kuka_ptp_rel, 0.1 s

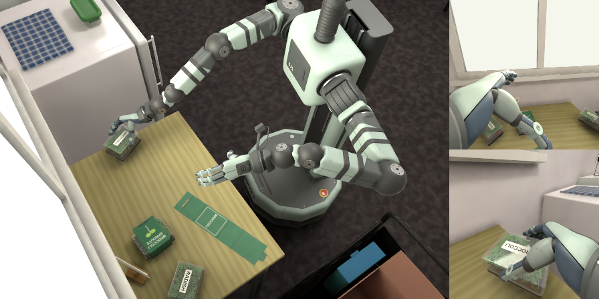R joints 95 -10 14 40 20 7 63, 784 -80 81, 60 50 -63, 64 -77 -1, 81, tips 13 -11 103, 17 83 106, 3 83 105, -10 83 102. L joints 139 84 59 123 32 17 -19, 543 280 337, 54 -63 -55, -84 -44 -32, 81, tips 12 31 88, 18 -110 90, 3 -110 91, -11 -111 88. Torso joints 681. Base. Camera 701 790 1297, -18 -48 -86, -94 35 0

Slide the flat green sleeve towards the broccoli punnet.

R: GRIP(66.4)
L: PTP_REL {A1 -0.26, A2 -0.15, A3 -0.57, A4 -1.36, A5 0.26, A6 -2.28, A7 -4.37}
